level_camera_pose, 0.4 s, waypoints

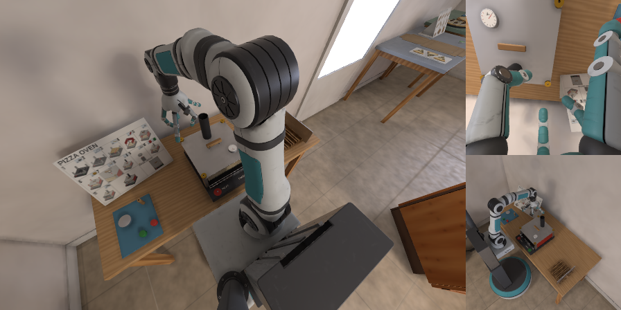R -222 487 508, 1 100 0, -97 1 26, 72, tips 0 -44 147, 112 -36 130, 26 36 147, -26 35 146, -111 -36 130. Base. Camera 845, 0 83 56, 100 0 0
R444622377501600500403501526072t500500500i500500500m500500500r500500500l500500500 B500500500

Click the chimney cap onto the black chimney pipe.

R423636353500600500405500531071i501499498l499500498
